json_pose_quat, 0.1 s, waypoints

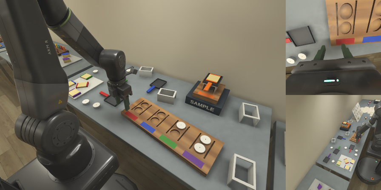R 345 3 69, 0 -1 -100, -11 -99 1, 54. Base. Camera 26 -385 512, 60 50 -62, 60 -80 -5
{"arm": {"position": [0.345, 0.003, 0.069], "rotation": [0.004, 0.998, -0.056, 0.000], "gripper": 0.054}, "base": [0.000, 0.000, 0.000]}

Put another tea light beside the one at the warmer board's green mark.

{"arm": {"position": [0.321, 0.098, 0.069], "rotation": [-0.002, 0.998, -0.055, -0.001]}}
